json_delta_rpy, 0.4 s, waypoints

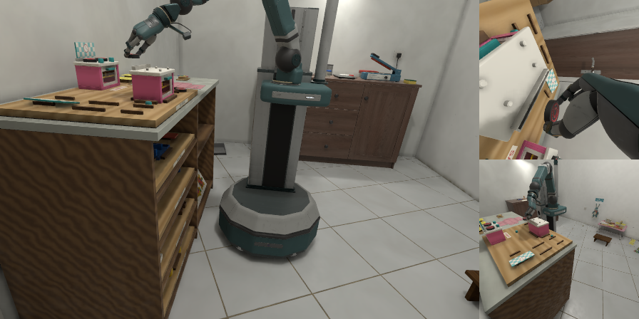R 417 -543 965, -16 -62 -76, 97 -25 0, 25, tips 15 18 124, 15 74 125, 6 44 65. Base. Camera 1357 -103 1012, -92 -6 -39, -9 99 6

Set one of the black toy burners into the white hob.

{"arm": {"position": {"x": 47.4, "y": 62.4, "z": -7.6}, "rotation": {"roll": 0.3, "pitch": -0.1, "yaw": 6.6}, "grip": 0.11, "thumb": {"thumb_x": 0.2, "thumb_y": 11.7, "thumb_z": -1.9}, "index": {"index_x": 1.2, "index_y": -11.8, "index_z": -2.1}, "middle": {"middle_x": 0.0, "middle_y": 1.0, "middle_z": -1.5}}, "base": {"forward": -0.1, "left": 0.0, "turn_left": 0.0}}
